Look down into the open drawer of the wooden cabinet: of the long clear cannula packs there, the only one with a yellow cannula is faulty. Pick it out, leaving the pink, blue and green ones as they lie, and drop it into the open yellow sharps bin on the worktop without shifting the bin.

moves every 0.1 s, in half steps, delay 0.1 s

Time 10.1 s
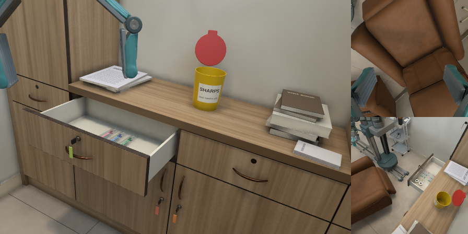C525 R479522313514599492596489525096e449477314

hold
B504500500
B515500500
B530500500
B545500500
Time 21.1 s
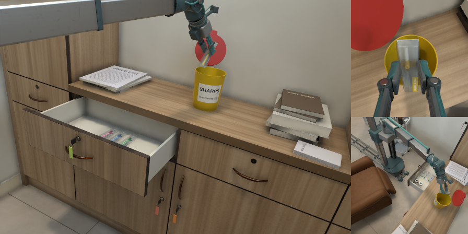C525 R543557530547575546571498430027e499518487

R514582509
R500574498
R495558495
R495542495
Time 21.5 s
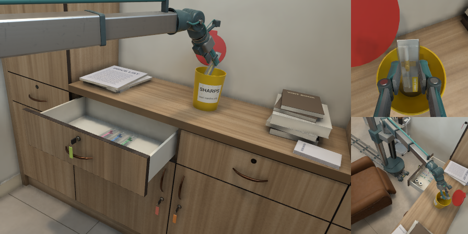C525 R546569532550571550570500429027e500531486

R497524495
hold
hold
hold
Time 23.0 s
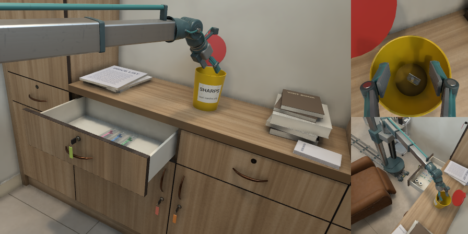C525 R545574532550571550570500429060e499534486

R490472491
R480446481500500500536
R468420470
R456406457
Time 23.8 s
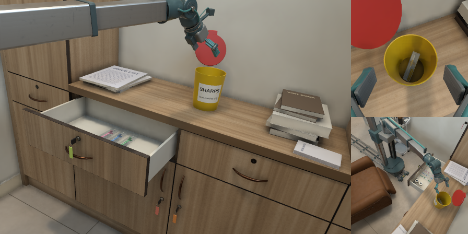C525 R535553522550571550570500429096e488514475

R478472479
hold
hold
hold
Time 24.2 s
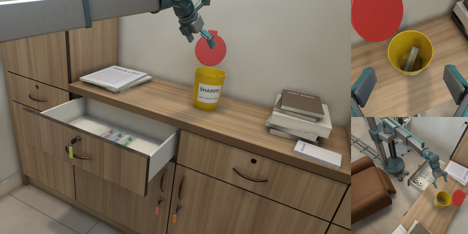C525 R532548518550571550570500429096e485511473

hold
hold
hold
hold
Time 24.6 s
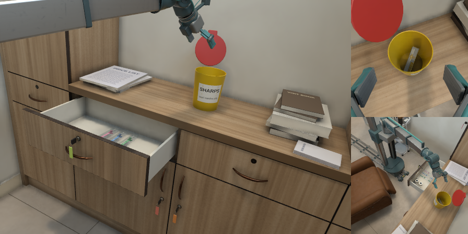C525 R532548518550571550570500429096e485511473

hold
hold
hold
hold
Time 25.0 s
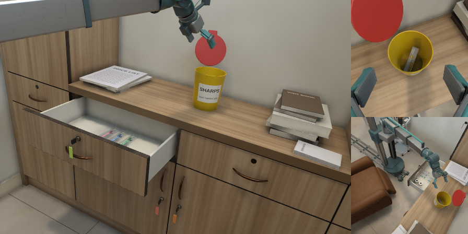C525 R532548518550571550570500429096e485511473

done
